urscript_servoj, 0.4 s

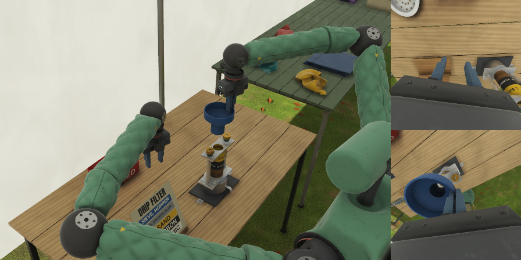R joints 137 41 -115 112 -55 86 -110, 642 -137 364, 0 0 -100, -13 -99 0, 3. L joints 106 42 -95 106 -78 92 -123, 743 150 205, 0 0 -100, -12 -99 0, 43. Torso joints 454. Base. Camera -121 862 1169, 55 -59 -59, -71 -70 4
servoj([2.3998, 0.7071, -1.9990, 1.9623, -0.9653, 1.4956, -1.9137]) # right
rq_move(248) # right
servoj([1.8492, 0.7404, -1.6659, 1.8586, -1.3599, 1.6000, -2.1481]) # left
rq_move(156) # left
set_torso([0.454])
set_base([0.000, 0.000, 0.0000])

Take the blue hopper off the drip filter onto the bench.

servoj([2.4743, 0.7506, -2.0563, 1.9587, -0.9348, 1.5200, -1.6717]) # right
rq_move(255) # right
servoj([1.8978, 0.6469, -1.6147, 1.9230, -1.2812, 1.6196, -2.0290]) # left
set_base([0.000, 0.000, -0.0003])
